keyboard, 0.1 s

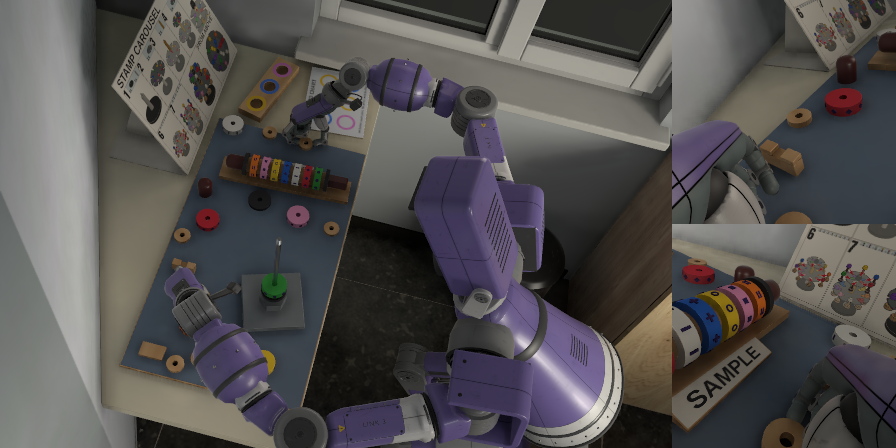R 103 1533 1181, 1 94 -34, -100 0 -4, 18, tips 17 23 106, 17 69 107, 6 43 72, -10 40 64. L -112 1506 752, 25 94 23, 67 0 -74, 27, tips 16 -18 107, 16 -75 108, 6 -44 74, -10 -40 66. Base. Camera 1539, 10 84 53, 99 -12 0

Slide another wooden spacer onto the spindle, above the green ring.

R> x15 thumb 1 3 0 index 1 -3 0 middle 0 0 -1 ring 0 0 -1
